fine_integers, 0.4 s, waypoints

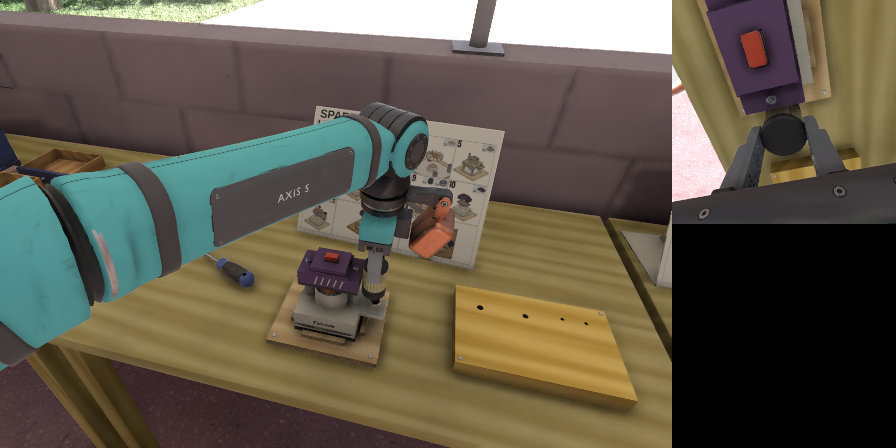R 599 -189 992, 0 0 -100, 99 17 0, 40. Camera 138 -316 1434, 73 32 -60, 41 -91 1
59879,-18851,99184,20236,24006,15,3993

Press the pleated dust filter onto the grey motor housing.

59793,-18663,98184,20129,24098,22,57
